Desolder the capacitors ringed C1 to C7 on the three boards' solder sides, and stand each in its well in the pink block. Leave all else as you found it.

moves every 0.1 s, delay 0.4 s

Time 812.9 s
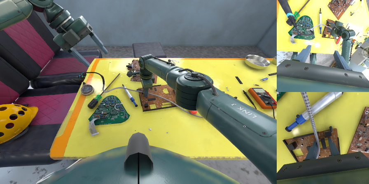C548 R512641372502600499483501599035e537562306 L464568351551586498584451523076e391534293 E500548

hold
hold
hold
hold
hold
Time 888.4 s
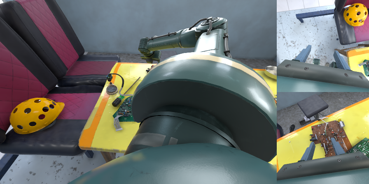C544 R526606429534574558592488462063e560535352 L397568246469594516547500588075e396518164 E438544

R467476465497495505500
R468477466497495505500
R473481472498496504500
R482487481498497502500
R489493489498498501500
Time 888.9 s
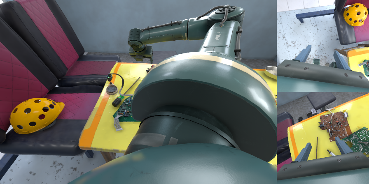C544 R507593410520579557596495472080e563530349 L397568246469594516547500588075e396518164 E438544

hold
hold
hold
hold
hold
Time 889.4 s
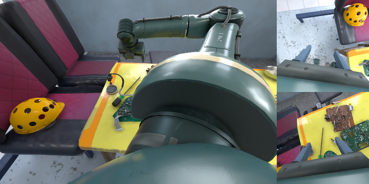C544 R497585399513582556597499478080e562531350 L397568246469594516547500588075e396518164 E438544

hold
R499501500
hold
R500500500
hold
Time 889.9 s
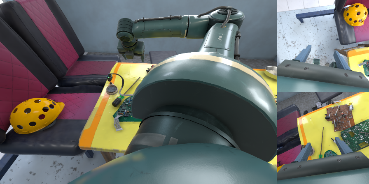C544 R497585399513582556598499478080e562531350 L397568246469594516547500588075e396518164 E438544

hold
hold
hold
hold
hold
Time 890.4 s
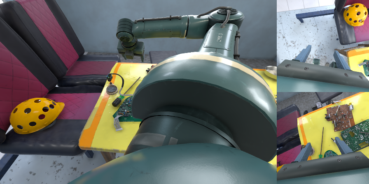C544 R497585399513582556598499478080e562531350 L397568246469594516547500588075e396518164 E438544

hold
hold
hold
hold
hold
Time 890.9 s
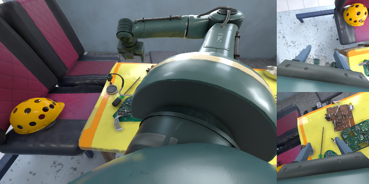C544 R497585399513582556598499478080e562531350 L397568246469594516547500588075e396518164 E438544

hold
hold
hold
hold
hold
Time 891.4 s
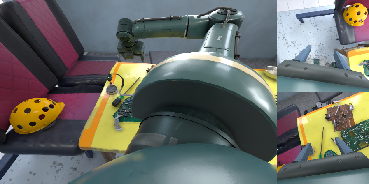C544 R497585399513582556598499478080e562531350 L397568246469594516547500588075e396518164 E438544

hold
hold
hold
hold
hold
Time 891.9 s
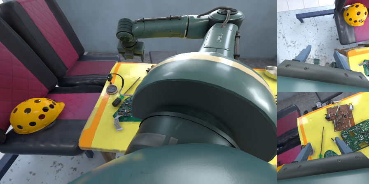C544 R497585399513582556598499478080e562531350 L397568246469594516547500588075e396518164 E438544

done
